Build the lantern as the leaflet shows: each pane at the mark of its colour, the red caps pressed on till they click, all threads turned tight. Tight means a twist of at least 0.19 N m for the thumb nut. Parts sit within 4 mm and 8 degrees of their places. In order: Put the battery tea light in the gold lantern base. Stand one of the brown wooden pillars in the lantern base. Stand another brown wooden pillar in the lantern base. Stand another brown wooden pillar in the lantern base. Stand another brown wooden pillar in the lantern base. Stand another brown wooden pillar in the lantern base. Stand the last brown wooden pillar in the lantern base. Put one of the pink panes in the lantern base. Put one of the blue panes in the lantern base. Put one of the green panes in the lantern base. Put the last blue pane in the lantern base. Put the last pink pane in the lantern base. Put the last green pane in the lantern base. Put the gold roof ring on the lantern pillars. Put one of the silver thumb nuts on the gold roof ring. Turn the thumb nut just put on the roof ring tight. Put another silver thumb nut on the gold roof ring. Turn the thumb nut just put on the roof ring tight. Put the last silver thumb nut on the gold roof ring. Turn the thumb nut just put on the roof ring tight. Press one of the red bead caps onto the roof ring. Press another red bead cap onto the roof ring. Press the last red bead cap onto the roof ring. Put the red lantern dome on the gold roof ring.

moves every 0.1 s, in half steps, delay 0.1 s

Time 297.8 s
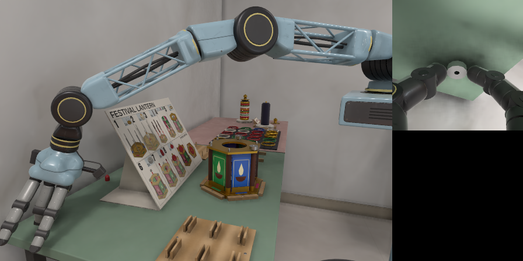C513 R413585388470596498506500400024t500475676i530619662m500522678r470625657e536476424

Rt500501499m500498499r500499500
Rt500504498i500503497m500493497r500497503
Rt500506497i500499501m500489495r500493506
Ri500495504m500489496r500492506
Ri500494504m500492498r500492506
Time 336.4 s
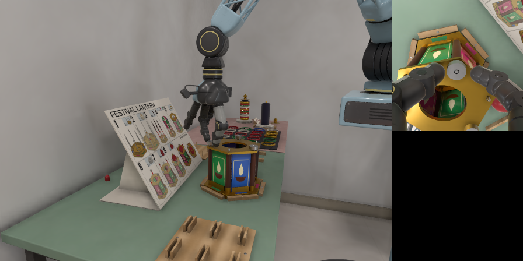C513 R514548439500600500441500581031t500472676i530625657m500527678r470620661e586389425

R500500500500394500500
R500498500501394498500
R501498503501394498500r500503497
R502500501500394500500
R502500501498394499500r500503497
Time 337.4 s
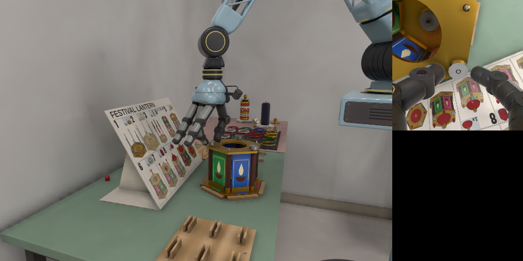C513 R514548439500600500442500418031t500472676i530625657m500527678r470616665e584387449

R499500502500394500500
R502500501499394497500
R502500501501394498500r500505496
R500502500500394500500r500505496
R500500500500394500500r500505496e496508547
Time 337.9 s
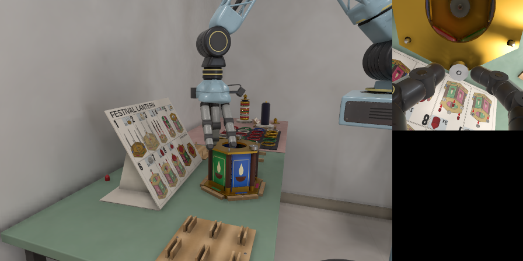C513 R514548440500600501533501406031t500472676i530625657m500527678r470620662e582388462

R500500500498394499500r500504496
R500500500498394499500
R500500500500394500500r500503497
R500500500500394500500e495514544
R500500500501416498500r500503497
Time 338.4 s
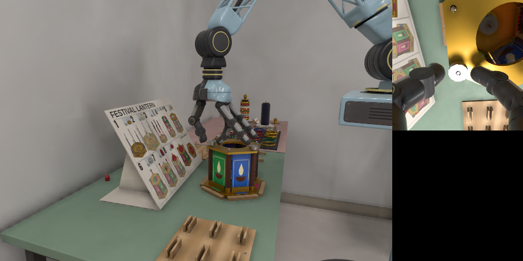C513 R514548439500600500596500472031t500472676i530625657m500527678r470622660e581391474

R500500500500456500500r500504496
hold
hold
hold
R499502502500504500500t500502500m500498500r500503497
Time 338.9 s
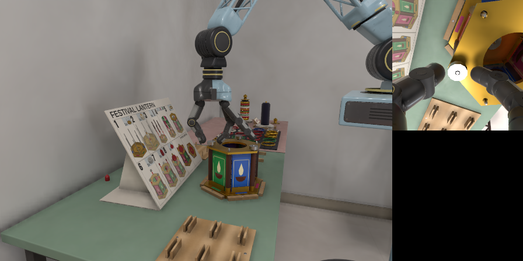C513 R514548439500600500600500501031t500472676i530625657m500527678r470621660e581392477

Rt500505500m500495500
R502502501500506500500m500495500
R502500501500512500500t500505500m500495500r500504496
R502500501500546500500t500501500m500498500
R500500500500582500500t500504499i500498502m500494498r500503497
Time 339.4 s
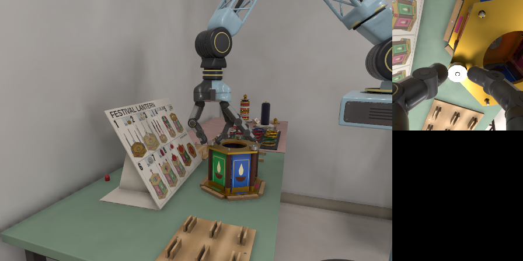C513 R514548440500600500600500493022t500476676i530625657m500522678r470620661e581391475

R500498500500604500500t500506497i500494505m500490496r500499501
R498498499500606500500t500507497i500493506m500488495r500495504
R497498501500606500500t500507498i500492506m500488496r500493505
R498500499500606500500t500505499i500492506r500492506
R497500501499608502500i500492506r500492505e506490445
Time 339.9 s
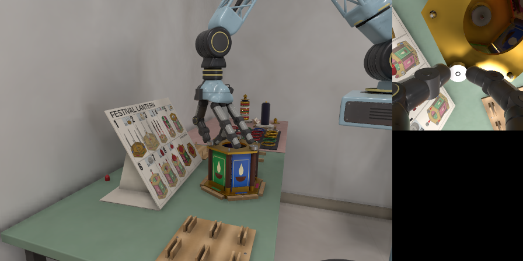C513 R514548439501600500556500417018t500480675i530617664m500520677r470614666e582388463

R499500502501608503500i500492505r500492505
R497500501502606501500i500492505r500495503
R497500501500606500500t500503499i500492505m500489497r500494503
R498500504500606500500t500501500i500493504m500493498r500497501
R498500504500606500500i500497501r500499500
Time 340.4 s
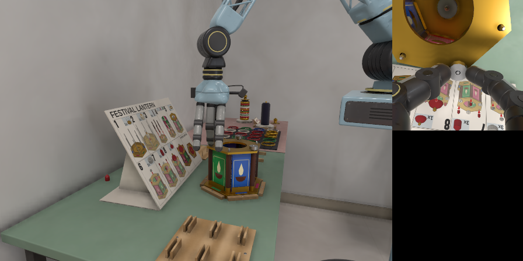C513 R514548439500600500465500406017t500480675i530605672m500520677r470603672e584387450

R499502502500606500500i500501499r500502498
R501502503500608500500t500502499i500504498r500503498
R501502503500608500500i500504498m500494498r500503498e506502445
R501502503500606500500i500503498r500503499
R501502503502606501500
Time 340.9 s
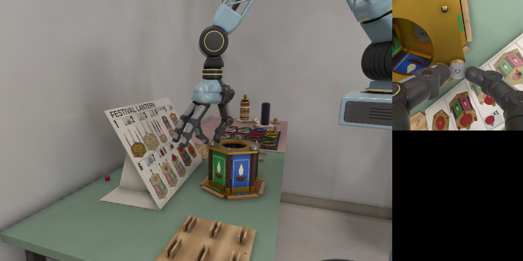C513 R513548439500600499403500474017t500479675i530606671m500519677r470605670e585387438

R501502503502606501500t500503499
R502502501500606500500m500495499
R502502501500606500500
R502502501500606500500
R500502500500606500500
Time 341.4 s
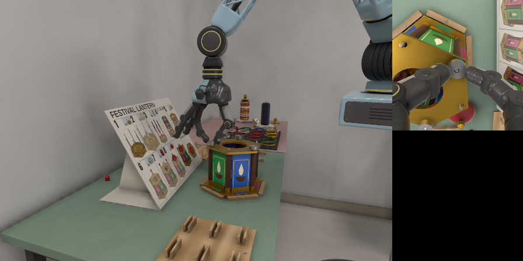C513 R514548440500600500422500563016t500479675i530607670m500518677r470607670e586389426

R500502500500606500500e503516442
R500502500500606500500
R500502500502606501500t500505499r500501499
R500502500502606501500
R500502500500608500500
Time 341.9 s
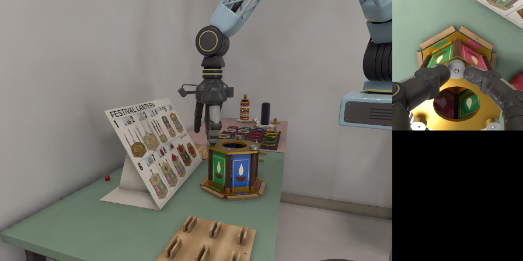C513 R514548440500600500505500600015t500479675i530607670m500517677r470607670e587393413

R500504500500608500500
R501504503500604500500m500496499e499530440
R502504501500602500500
R500504500500602500500r500499501
R500504500500602500500m500495498
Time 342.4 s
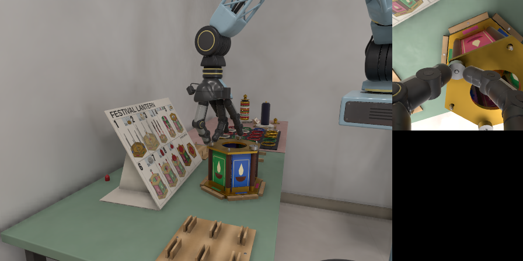C513 R514548439500600500584500555013t500481675i530607670m500517677r470608669e588399399

R500504500500600500500i500499501r500498501
R500504500501600498500i500497502r500497502
R501504498501572498500i500495503m500495499r500496502e499534455
R501506498500534500500i500495503r500495502
Rt500502500i500496502m500495499r500496502
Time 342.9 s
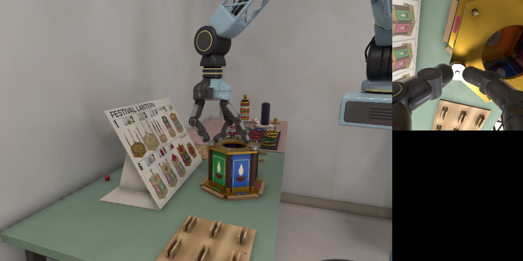C513 R514548440500600500598500481010t500483674i530604672m500516676r470604672e588406388

Rt500501500i500496502m500496499r500497502
Ri500498501m500497500r500499501
R500500500500500500500i500501499r500501500
Ri500503498r500503498
R500502500i500504498r500503498
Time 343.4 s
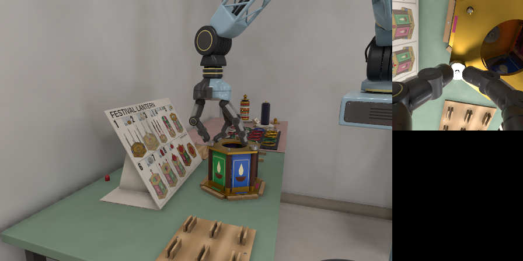C513 R514547440500600500598500479009t500483675i530601673m500516677r470602673e589406388

Ri500504498r500503498
R500500500500500500500
hold
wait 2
R500504500500496500500
R500508500500486500500t500498500i500504498m500500499r500504497
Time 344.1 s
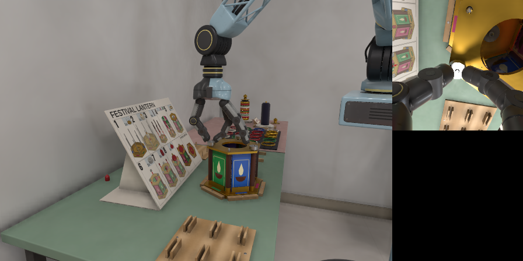C513 R514547439500600500598500480008t500483674i530605671m500515677r470605671e589406388

R497508501500456500500t500493501i500512492m500505501r500512492
R497508501500424500500t500489501i500518487m500510501r500518487
R499506502500404500500t500489501m500511502r500516488
R501506503500398500500i500509493m500512503r500509493e497472549
R500500500500396500500m500506502
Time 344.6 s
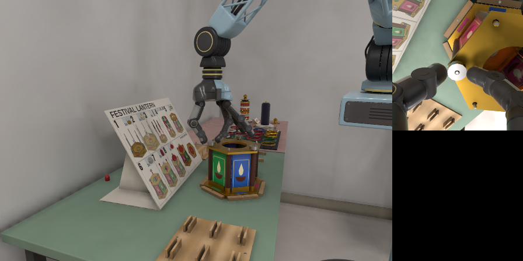C513 R513549440500600500591500542029t500473675i530623658m500525678r470624658e587401398

R500498500500398500500i500501499m500502500r500501499
R500498500500398500500m500499500
R502500501500396500500
R502498501500394500500i500503497
R502498501500394500500
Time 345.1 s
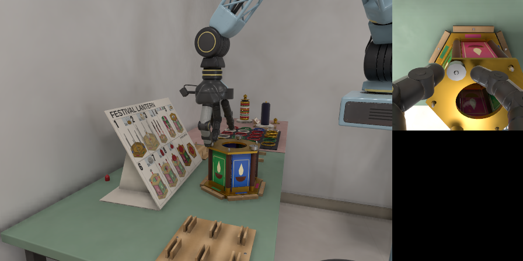C513 R514548439500600500521500598032t500471675i530622660m500526678r470624657e587394412

R499500502500394500500e497482549
R500500500500392500500
R500500500500394500500
R502498501500394500500
R502498501499394497500
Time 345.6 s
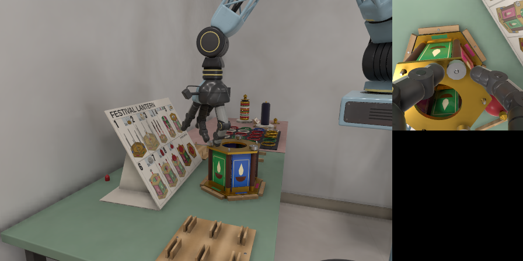C513 R514548440500600501432499574031t500471675i530622659m500526678r470624657e586389425

R500500500499394497500
R499500502500394500500e495492544
R499500502500394500500
R502500501500394500500
R500500500501394498500
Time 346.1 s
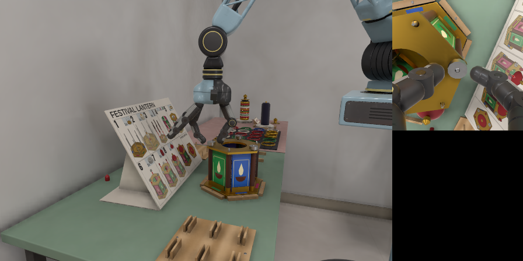C513 R514548439500600501401500488031t500471675i530622659m500526678r470624657e585387437

R502500501500394500500
R500500500498394499500
R499500502499394497500
R499500502501394498500e496502542
R501500498500394500500
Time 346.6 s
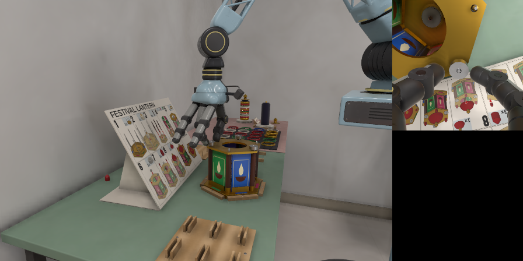C513 R513548440500600501452501412031t500471675i530622659m500526678r470625657e583387450

R503500499500394500500
R501500503500394500500
R499500502500394500500
R500500500499394497500e494506546
R500500500499394497500
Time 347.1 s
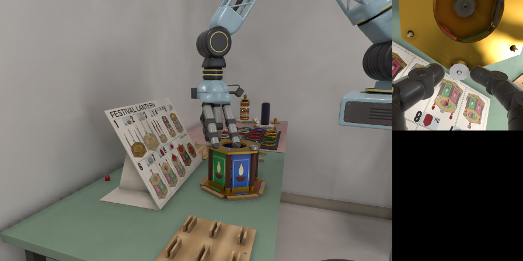C513 R514548440500600500543500410031t500471675i530622659m500526678r470625657e582388462

R500502500500394500500
R500500500500394500500
R502500501500394500500
R500500500500394500500
R500500500500420500500
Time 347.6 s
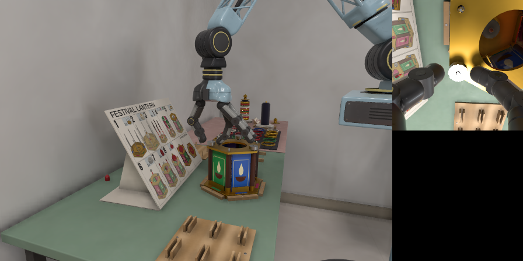C513 R514548440500600500599500483031t500471675i530622659m500526678r470625657e581391474

R500500500500460500500
hold
hold
hold
R500498500500504500500t500501501i500502498m500497500
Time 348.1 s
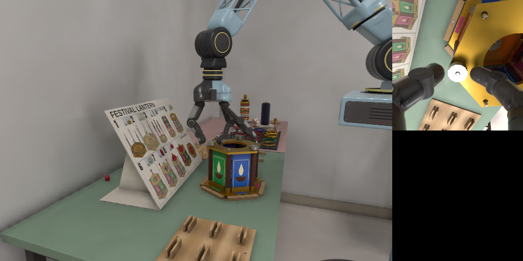C513 R514548440500600500600500501031t500471675i530622659m500526678r470625657e581392477

R500500500500506500500t500504501m500495500
R500500500500506500500t500504500m500495500
R502500501498512499500t500505500i500503497m500495500
R500500500500546500500t500503500m500499500
R500500500500582500500t500503499i500502498m500495498r500498502
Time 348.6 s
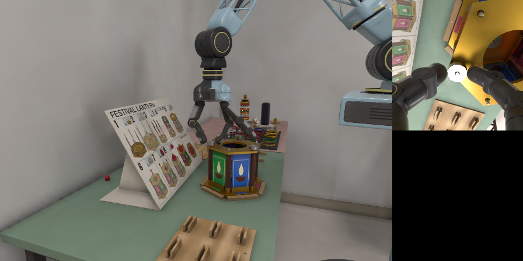C513 R514548440500600500599500485023t500476676i530621660m500522679r470625657e581391475

R499498497500602500500t500505498i500499501m500491496r500494505e507484443
R499498502500606500500t500506497i500495504m500488495r500493506
R499498502499608502500i500493506m500489496r500492506
R499500502499608502500t500505499i500492506m500489497r500492506
R499500502500606500500t500501500i500495504m500493498r500492506
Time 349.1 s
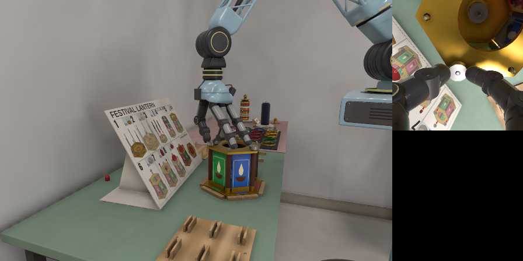C513 R514548439500600499547500412017t500479674i530614666m500520677r470615664e582388463

R499500502500606500500i500499500r500492505
R499500502502606501500i500503497r500493505
R499500502502606501500i500504497r500496503
R498500504500606500500r500499501e503498446
R498500504500606500500
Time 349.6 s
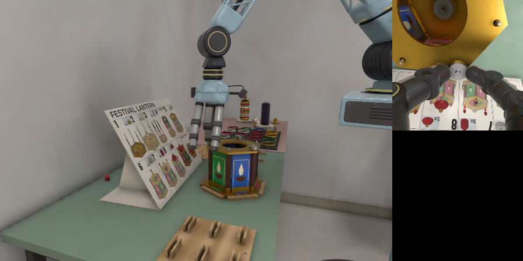C513 R514548439500600500456500410018t500479675i530610669m500520677r470607670e584387450

R501500503500606500500
R503500504500606500500i500504497
R503500504500606500500
R502502501500606500500
R502502501500606500500t500502500
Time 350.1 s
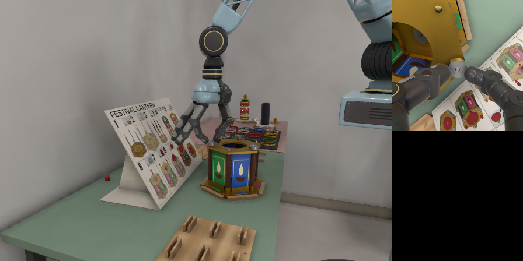C513 R513548440500600500401500483015t500479675i530613667m500518677r470607670e585387439

R502502501500606500500m500495499
R503502499500606500500e504510444
R503502499500606500500t500503499
R501502498500606500500
R501504498500606500500
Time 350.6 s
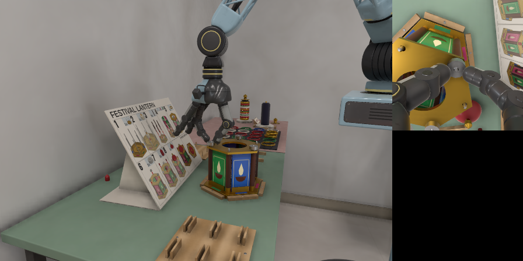C513 R514548440500600500428500570013t500480675i530613667m500516676r470607670e586389426

R501504498500606500500m500496499
R501504498500606500500
R500504500500606500500t500502500e500522438
R500504500500606500500
R501504498500606500500
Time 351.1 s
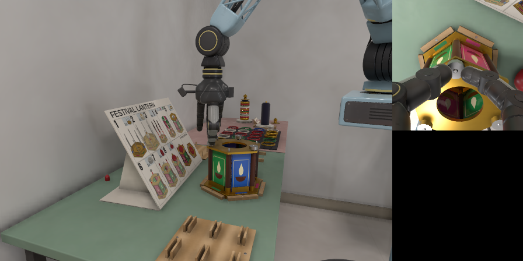C513 R513548440500600500515500599010t500481674i530613667m500514676r470607670e587393413

R501504498500606500500t500502500m500496499
R503504499501604498500t500503500i500499500m500494499r500497501
R501504498501604498500i500498501m500495499r500495503
R501506498500602500500t500501500i500498501m500497499r500494503
R501506498500600500500t500499500i500503498m500499500r500497502e501536441
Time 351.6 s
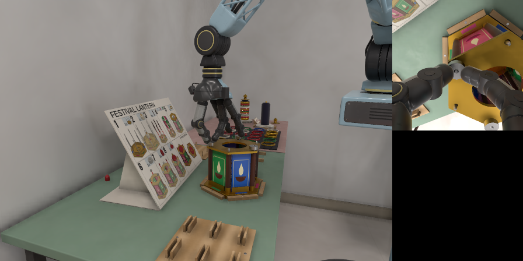C513 R514548440500600500588500547008t500483674i530607671m500514677r470603672e588399399

R501506498500600500500i500507495m500499500r500502499
R501506498500600500500t500497501i500510493m500501501r500507496
R498506499500572500500i500509493r500510494
R500506500500534500500i500509493m500501501r500510493
Rt500498501i500507494r500509494
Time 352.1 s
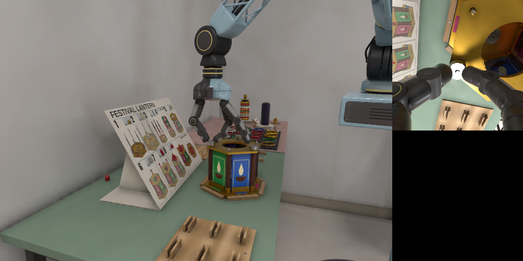C513 R513547440500600500598500481012t500481675i530614666m500516677r470611667e588406389

Ri500508494m500503501r500514489
hold
Rm500504501
Ri500505495m500504502
Rm500504502
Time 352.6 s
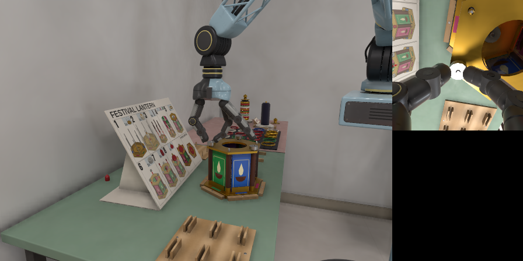C513 R513548440500600500598500480014t500480676i530622660m500517677r470625657e588406389

R500500500500500500500m500505503
hold
Rm500504502
Rm500499499
Rm500498499
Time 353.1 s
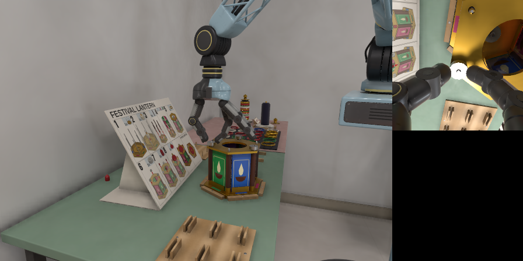C513 R513548440500600500598500480017t500480676i530624657m500520679r470625657e588406389

Rt500497500m500500499
R502500501500498500500t500493500m500504499
Rt500492500m500506499
hold
R500500500500482500500
R500500500500444500500
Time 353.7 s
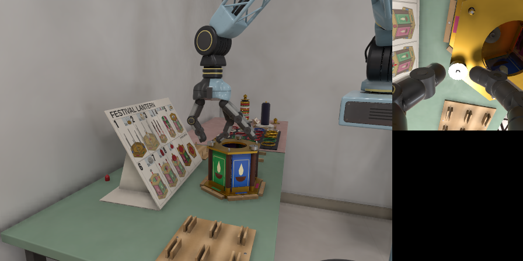C513 R513548440500600500599500485031t500472676i530624657m500526678r470625657e588406389

R499500502500412500500
R499500502500400500500
R500500500500398500500e498472547
R500500500500398500500
R500500500500398500500
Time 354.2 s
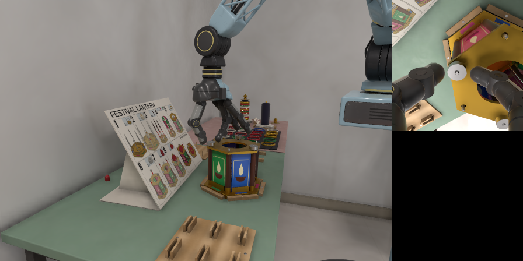C513 R513548440500600500577500564031t500471676i530625657m500526678r470625657e587398402

R500500500500398500500
R500500500500398500500
R502500501500396500500
R502500501500394500500
R502500501500392500500
